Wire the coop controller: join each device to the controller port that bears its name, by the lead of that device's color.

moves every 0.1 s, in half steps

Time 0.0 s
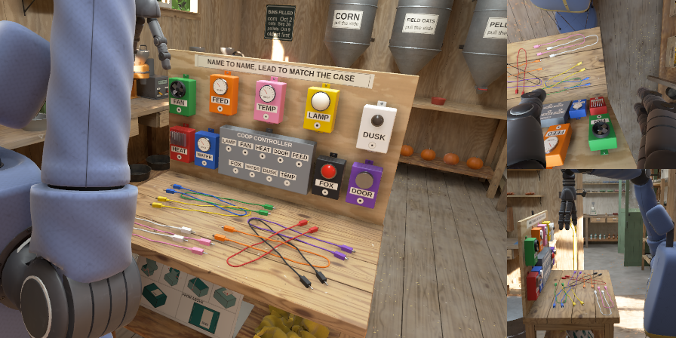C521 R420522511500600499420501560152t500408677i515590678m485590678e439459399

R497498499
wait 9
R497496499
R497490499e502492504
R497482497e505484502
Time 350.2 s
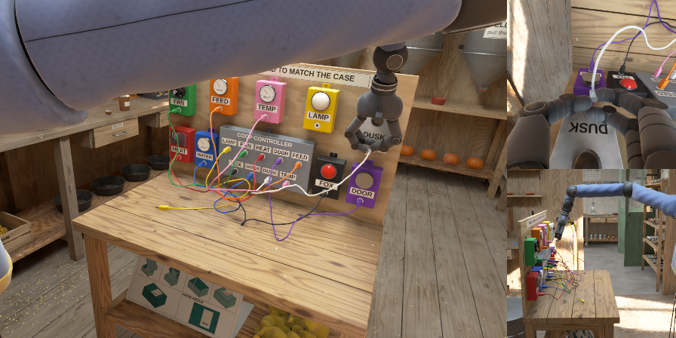C521 R585567477511595529407500537000t500489660i515516662m485502657e550478346

R501490502509508496500
R504490505513512494500
R507488506515514495500
R505490506514514496500
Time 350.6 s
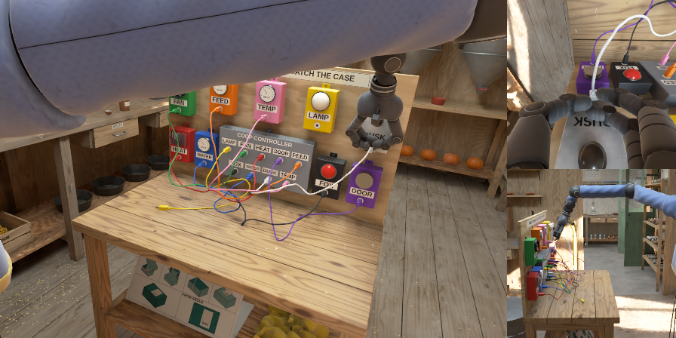C521 R587565478518591536411499545000t500489660i515516662m485502657e551480341

R503492503509510496500
R501494506505504498500e501502497
R502494510504502498500t500511492i500485492m500498499
R503494512t500513491i500483490m500496498
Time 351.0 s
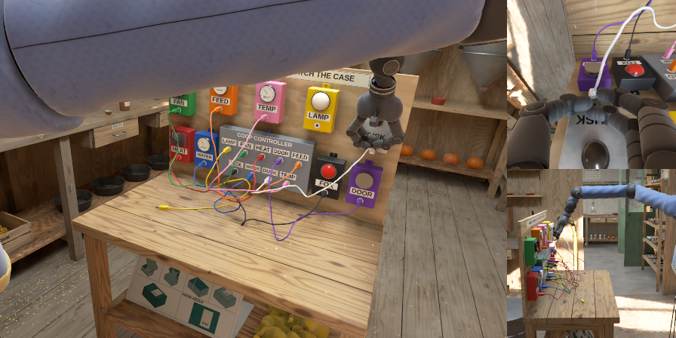C521 R588565479520590539412499548000t500490659i515516663m485502657e551480338

R505494515t500514490i500481489m500495497
R506494517t500516488i500480489m500494496
R506492519t500518486i500479487m500492495
R506492519i500478487
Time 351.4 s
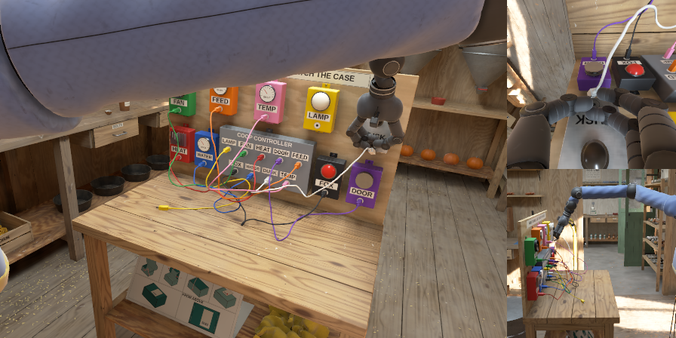C521 R588565479520589540411499546000t500491657i515517664m485501656e551481339

Rt500518487i500477486
R508492518m500492496
Rt500514491i500490494m500491497
hold
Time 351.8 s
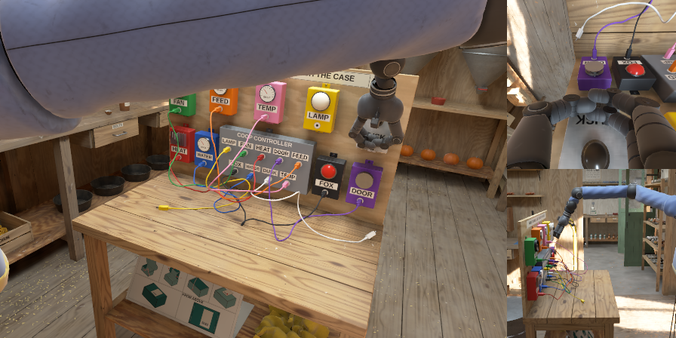C521 R588565479520589541411499546000t500495656i515504657m485502655e552481338

hold
hold
Rt500513491i500491494m500491497
Rt500512491m500492497
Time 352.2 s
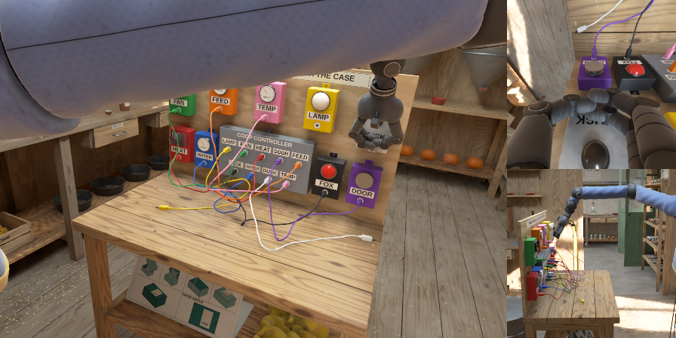C521 R588565479520589541411499546000t500495656i515504657m485502655e552481338

R500492511t500509494i500494497m500495499
R489494490t500506496i500496498m500497500
R476504467495506502500t500502498i500499499m500500502
R467518447493504503500t500498500i500502501m500503503
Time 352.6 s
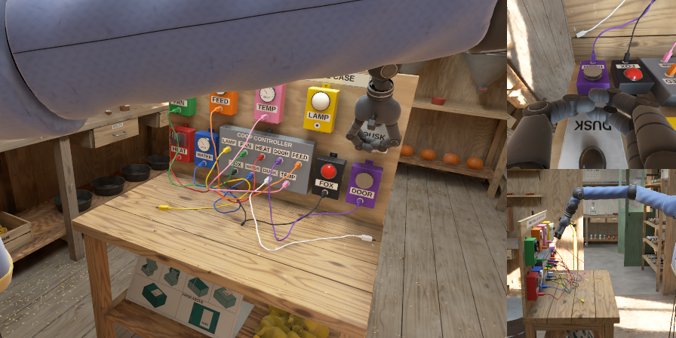C521 R586566477520589540412499547000t500495657i515505658m485503656e552482335

R461530436495504502500t500496501i500504501m500505503e505514456
R455550428493502503500m500505503e506522454
R450570428492500506500e506532456
R450582432492500506500t500501499i500499499m500501500e506536460
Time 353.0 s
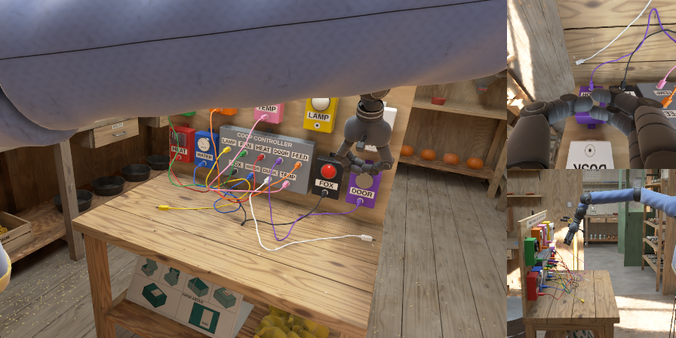C521 R577578461519592535412500548000t500491658i515509659m485508659e553486323

R451586434492500506500t500509494i500492496m500493496e505538463
R450588437491500504500t500516489i500487492m500487492e504538465
R450588437493500503500t500515489i500487492m500487492e503536468
R452588436494500505500t500510493i500492495m500491495e502536466
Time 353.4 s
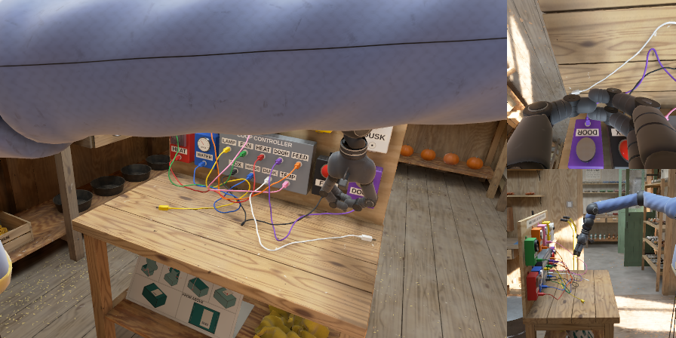C521 R566601445516594529413500549000t500496654i515504657m485504657e554494315

R453588438494498505500t500506496i500495497m500495497e502538475
R454590442493500503500t500502498i500498499m500498499e502536479
R459588448493500503500t500499501i500501501m500501501e502532484
R469576461495500504500t500495502i500504502m500503502
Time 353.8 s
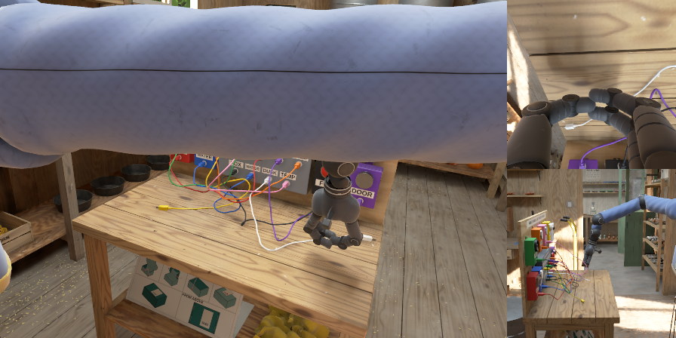C521 R558619434514596525413500549000t500495655i515505657m485505657e554501310

R479562472497500503500t500495502i500504502m500504502
R487544486496500502500
R493528494t500501500i500499500m500499500
Rt500510495i500493496m500492496
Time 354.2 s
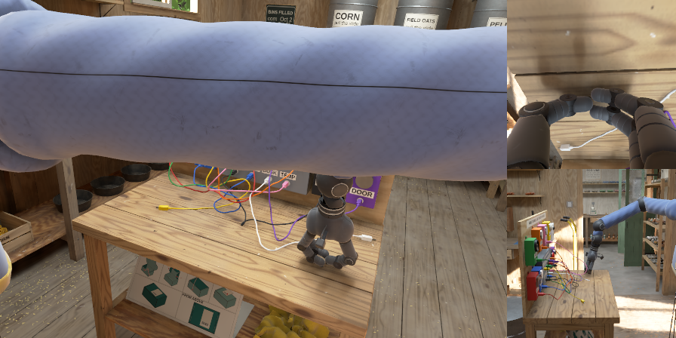C521 R555631430513597522413500549000t500491657i515508659m485508659e555505311

R497498499t500516490i500487493m500486492
Rt500515490i500488493m500487492
Rt500510493i500492495m500491494
Rt500506495i500495496m500494496
Rt500494500i500506500m500506500
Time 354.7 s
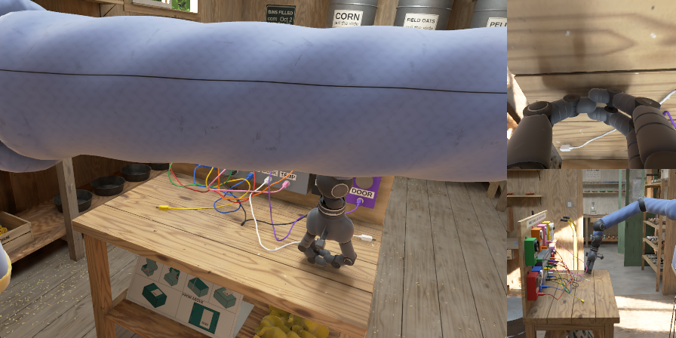C521 R555630430513597523413500549000t500496654i515505657m485504657e555505311

Rt500479505i500517502m500518502
Rt500475505i500524504m500524503
Rt500479504m500520503
Rt500490500i500511501
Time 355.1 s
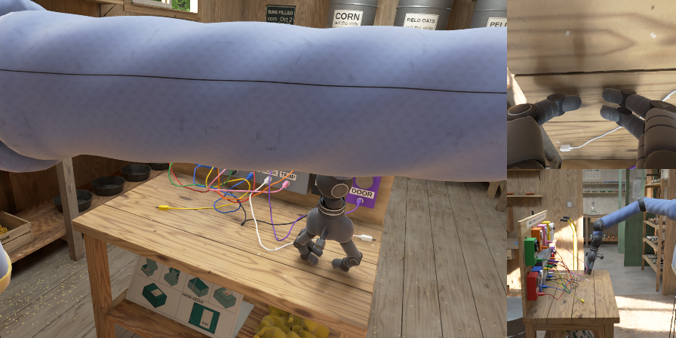C521 R555630430513597523413500549034t500471659i515527660m485527660e555505311

Rt500496500
Rt500499500i500501500m500501500
Rt500501500i500499500
Ri500499500m500499500
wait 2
Rt500501500i500499500m500499500
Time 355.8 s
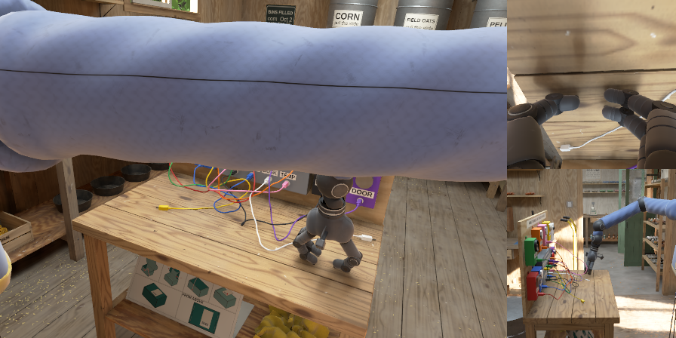C521 R555630430513597523413500549036t500470658i515528660m485528660e555505311

hold
R497488499502498499500
R501474497
R505462498502496499500
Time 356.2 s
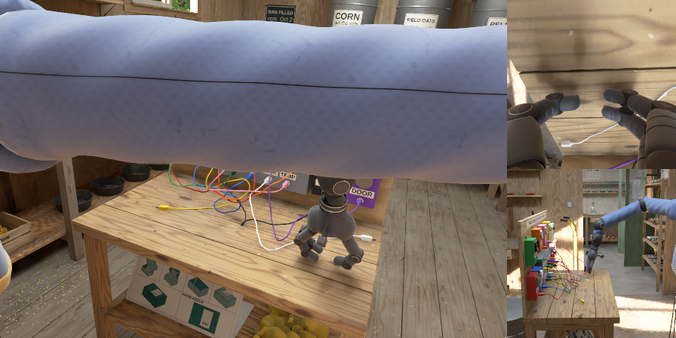C521 R555627430513596524412500548034t500471658i515527660m485528660e555505309

R506456499502496499500e497488484
R504462500e498486490
R502474499
R500486500
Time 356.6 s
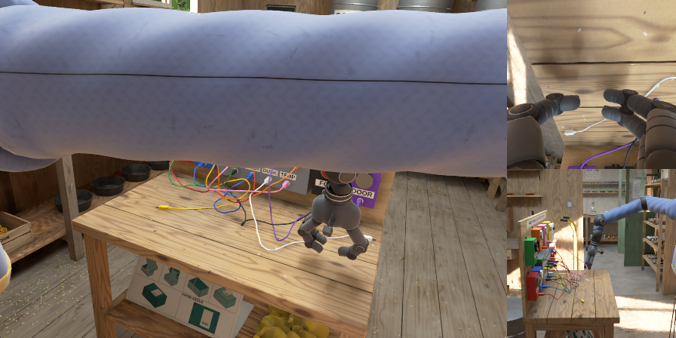C521 R557621430512596525411500546034t500471658i515527660m485528660e554502306

hold
R497496499
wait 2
R503496501500492500500
R509496505502486499500
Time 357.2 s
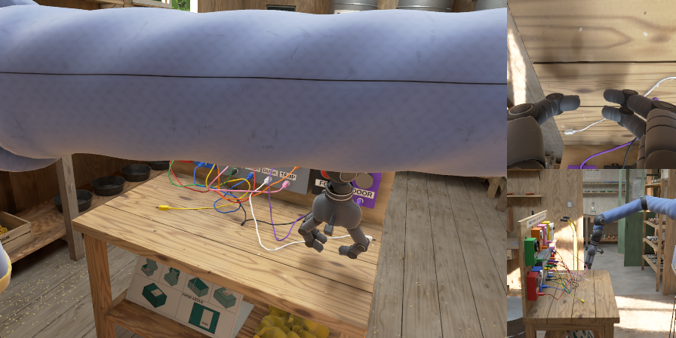C521 R557620430512596525410500544034t500471658i515527660m485528660e554502306

R516496506501480497500
R520496506499474498500
R524496509500470500500
R526496510500466500500
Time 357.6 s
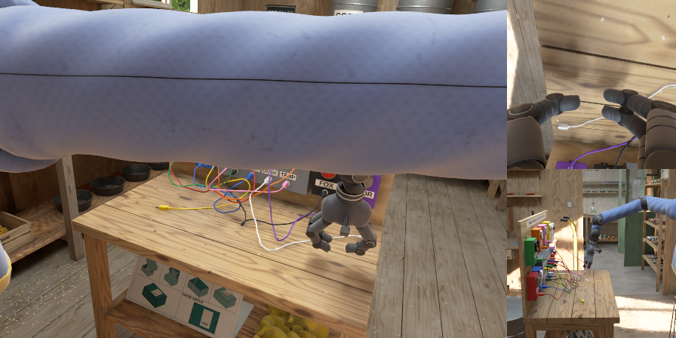C521 R562620432507596527404500526034t500471658i515527660m485528660e554503306

R529496511500464500500
R529494511502464499500e501496513
R529494511501464497500e502492519
R529494511499466498500e503494521
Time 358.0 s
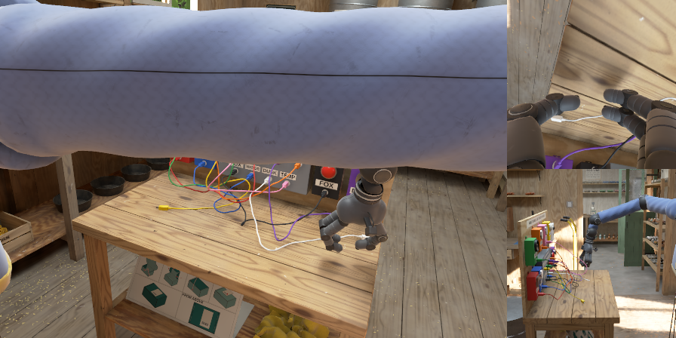C521 R569620434499596528400500498034t500471658i515527660m485528660e554501308

R528496514499464498500e503496527
R530496513502464499500e502492530
R528494514502466499500e503494536
R528494514499464498500e505508540
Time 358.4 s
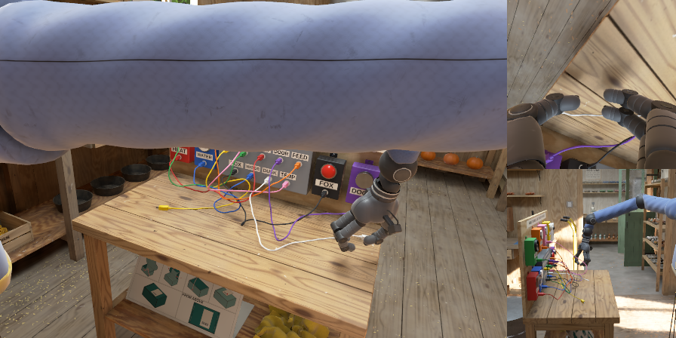C521 R576620438492596527404500471034t500471658i515527660m485528660e555500314

R526498515499464498500e504518544
R525500517499464498500e503508547
R524498520501466497500e501496556
R522498521499466498500
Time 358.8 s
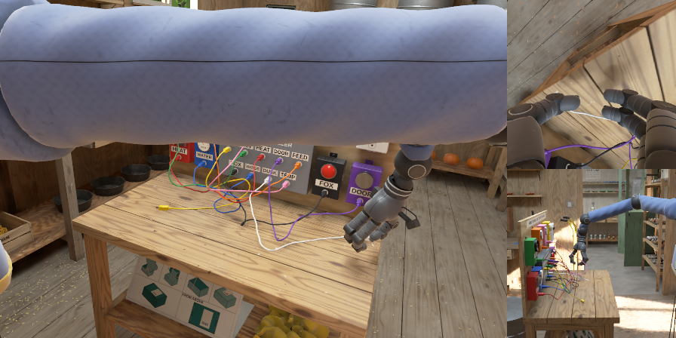C521 R582620441485596523416500446034t500471658i515527660m485528660e555500324

R521498521499464498500
R518500525499464498500
R515502528499464498500e498514569
R513504529500466500500e495520577
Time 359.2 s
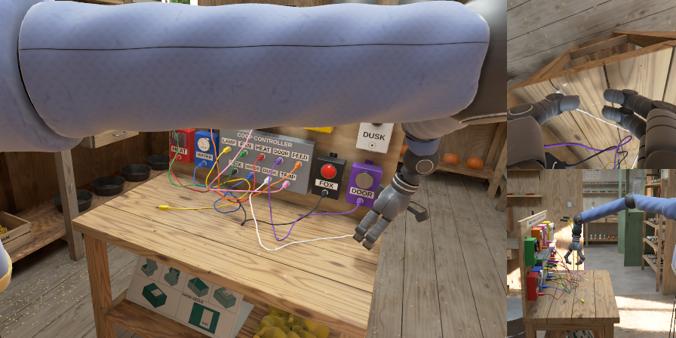C521 R586621446480596519432500427034t500471658i515527660m485528660e555500338

R510506528500466500500
R510504533501468497500
R512506541501482497500
R515510548499494498500
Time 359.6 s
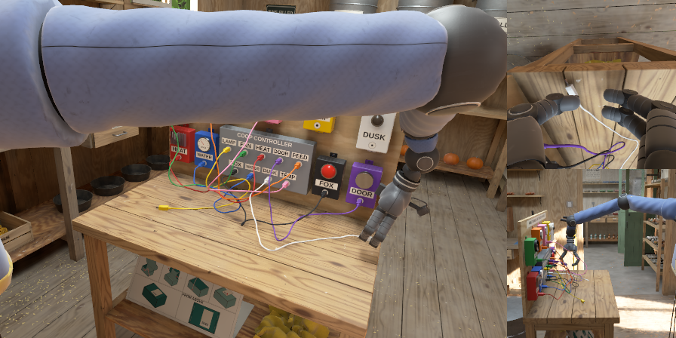C521 R590623455476596514452501412034t500471658i515527660m485528660e553500354

R512510541
R505506526
R500500511
hold
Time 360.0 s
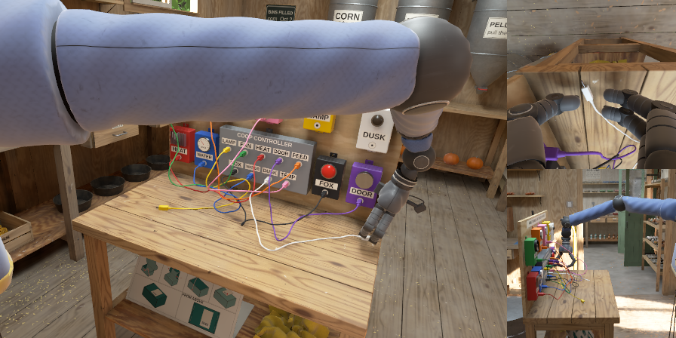C521 R592626462476596513453500412034t500471658i515527660m485528660e551502364

hold
R500508504500502500500t500503500i500496500m500496500
R502518510t500504500i500495500m500495500
R502522510500502500500t500504500i500495500m500495500
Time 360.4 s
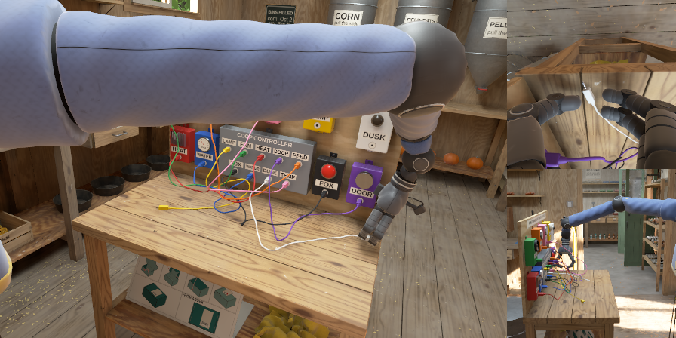C521 R592628463476596513452500412029t500473659i515525660m485525660e550504366

R500518509t500503500i500495500m500495500
R499512503t500503500i500495500m500495500
R497508499t500503500i500495500m500495500
R497504497t500503500i500495500m500495500
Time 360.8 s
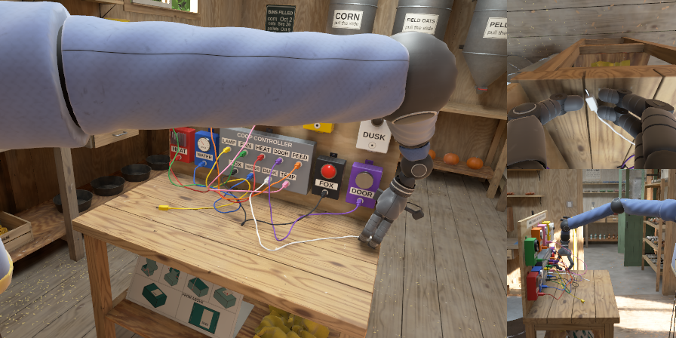C521 R593632464476596513452500412020t500477659i515519660m485519660e550507368

R497504499t500504500i500495500m500495500
Rt500501500i500496501m500501500
Rt500499500i500496501
hold
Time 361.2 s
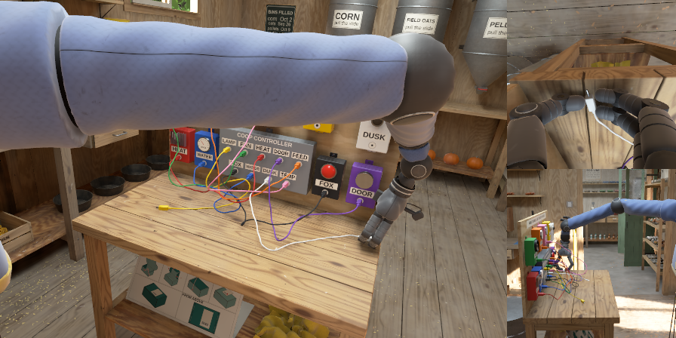C521 R593632464476596513452500412015t500479659i515514659m485518660e550507368

Ri500497502
Rt500499500i500497502
Ri500497502
Ri500496501
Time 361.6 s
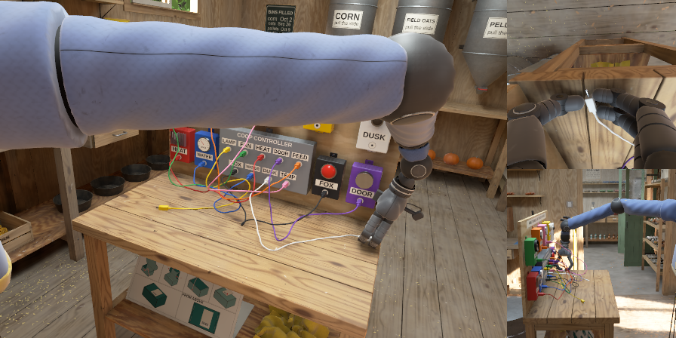C521 R593632464476596513452500413015t500477659i515510659m485519660e550507368

hold
Rt500509497i500497499m500494498
R496500500t500516492i500492496m500488494
Rt500521489i500488493m500484492
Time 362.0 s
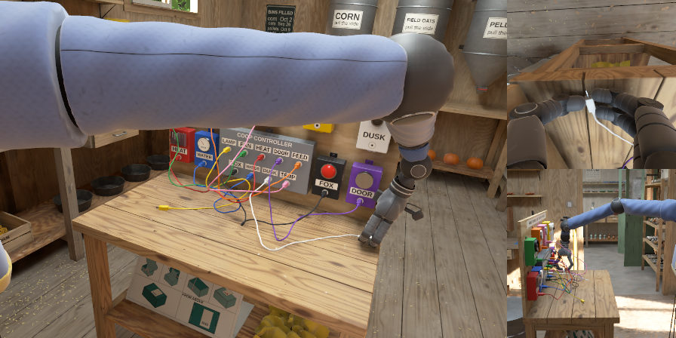C521 R593632464476596513452500413011t500480658i515509658m485517660e550507368

Rt500518489i500486492m500488494
Rt500515492i500488495m500490496
Rt500516491i500487494m500489496
Rt500517490m500488495
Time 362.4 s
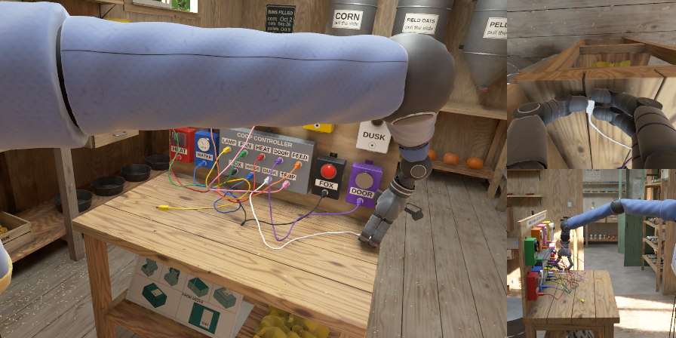C521 R593632464476596513452500412004t500483658i515507658m485513658e550507368

Ri500487493
Rt500517489
R497498497500498500500
R494494496500494500500
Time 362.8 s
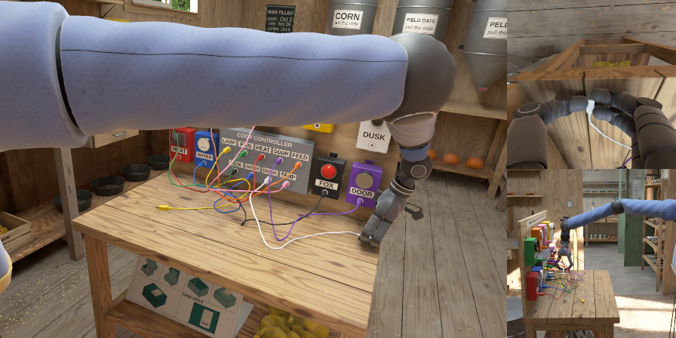C521 R593632464476596513452500412004t500484658i515507658m485513659e550507368

R491490491500490500500
R487482486500484500500e501504506
R483478477499476498500t500514491i500488493m500491495e503500501
R477480469499470498500t500511493i500490494m500493497
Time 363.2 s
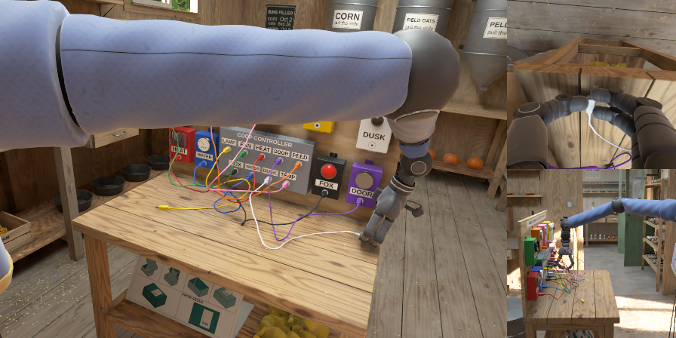C521 R591630462475596511461500408004t500484658i515508659m485513659e550505366

R476482465500466500500
R475484463500464500500e501498497
R474488461498464501500e503506497
R473492459498464501500t500513491i500488492m500492495e500498500
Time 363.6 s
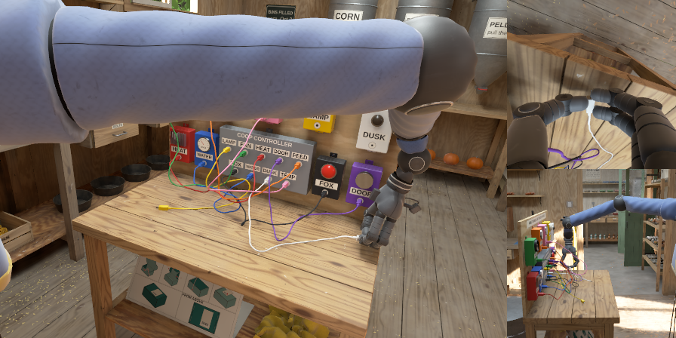C521 R586627452473596504490501401004t500484658i515508659m485513659e551502362

R470492463498464501500t500515490i500486491m500490494e497484503
R469492466500464500500m500490495e497484503
R467496465500464500500t500513492i500488492m500492496
R467500465498464501500t500511493i500489493m500493497
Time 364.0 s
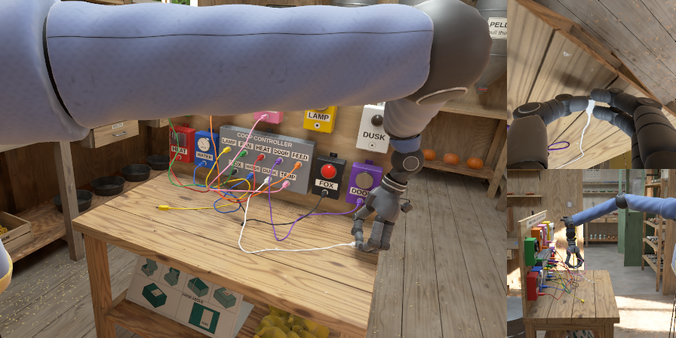C521 R580626444473596496518501402004t500484658i515508659m485513659e551497358

R461504462498468501500
R453508459500478500500t500512492i500488492m500493496
R452512456500488500500
R456518460t500511493i500489493m500493497e509524465
